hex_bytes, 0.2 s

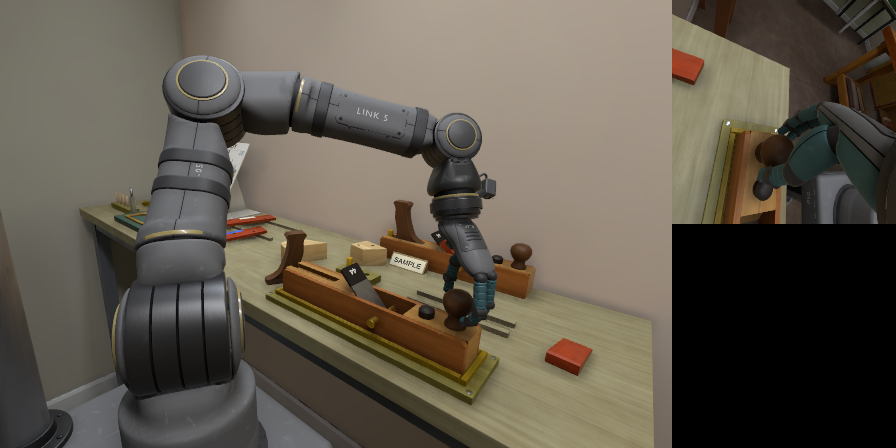R 177 228 436, -7 96 27, 23 28 -93, 48, tips 13 9 105, 18 69 106, 3 70 106. Base. Camera 335, 1 27 96, 100 -3 0

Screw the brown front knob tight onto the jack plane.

8077F27FE80A67C2C9678800800800800800800800800800800800800
